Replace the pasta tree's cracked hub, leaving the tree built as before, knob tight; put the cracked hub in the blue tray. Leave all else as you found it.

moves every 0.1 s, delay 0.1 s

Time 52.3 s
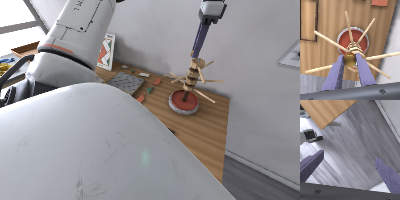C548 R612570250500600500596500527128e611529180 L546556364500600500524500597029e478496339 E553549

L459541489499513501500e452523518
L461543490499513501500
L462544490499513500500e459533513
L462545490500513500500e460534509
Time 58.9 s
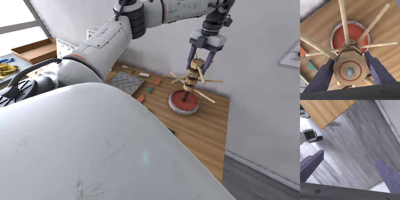C548 R612570250500600500596500527128e611529180 L557578367499600500559500419072e485519347 E553549

L500501500
L500500500500500500460
L500500500500500500460
L500500500500500500460
hold
L500500500500500500460
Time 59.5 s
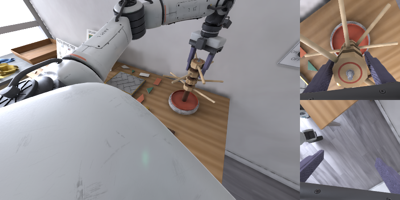C548 R612570250500600500596500527128e611529180 L557579367500600500559500419071e485519347 E553549

L500500501500500500490
L500500500500500500490
L500500500500500500490
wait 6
L500488500
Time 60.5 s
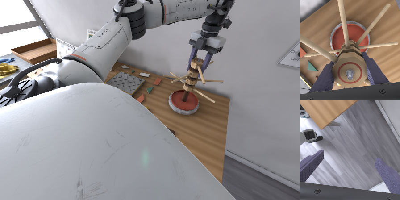C548 R612570250500600500596500527128e611529180 L557579367500600500559500419057e485519347 E553549

L500476500
L500467500
L500463500
L500461500
